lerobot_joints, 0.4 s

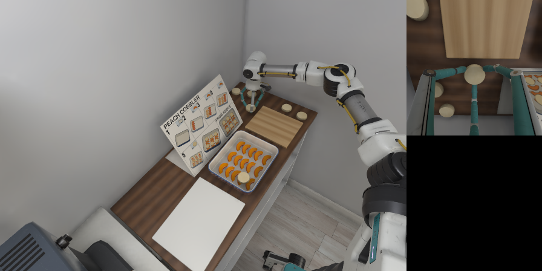R joints 104 61 -117 64 102 -77 -52, 596 -632 41, 1 0 -100, 62 78 0, 48, tips 0 -29 199, 26 15 199, -27 16 199. Torso joints 343. Base. Camera 301 316 989, 36 -53 -77, -87 -48 -7
{"j1.pos": 104.1, "j2.pos": 61.2, "j3.pos": -117.4, "j4.pos": 63.7, "j5.pos": 102.4, "j6.pos": -76.7, "j7.pos": -51.8, "grip.pos": 27, "thumb_x.pos": 0.0, "thumb_y.pos": -28.7, "thumb_z.pos": 198.7, "index_x.pos": 26.3, "index_y.pos": 15.1, "index_z.pos": 199.2, "middle_x.pos": -27.0, "middle_y.pos": 16.2, "middle_z.pos": 198.9, "t1.pos": 342.8, "forward.pos": 0.0, "left.pos": 0.0, "turn_left.pos": 0.0}

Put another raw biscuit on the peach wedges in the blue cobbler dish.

{"j1.pos": 114.6, "j2.pos": 70.5, "j3.pos": -117.7, "j4.pos": 92.5, "j5.pos": 96.5, "j6.pos": -82.7, "j7.pos": -31.6, "grip.pos": 19, "thumb_x.pos": 0.0, "thumb_y.pos": -19.0, "thumb_z.pos": 196.7, "index_x.pos": 13.2, "index_y.pos": 7.2, "index_z.pos": 195.6, "middle_x.pos": -13.4, "middle_y.pos": 8.5, "middle_z.pos": 195.4, "t1.pos": 342.9, "forward.pos": 0.1, "left.pos": 0.1, "turn_left.pos": 0.0}
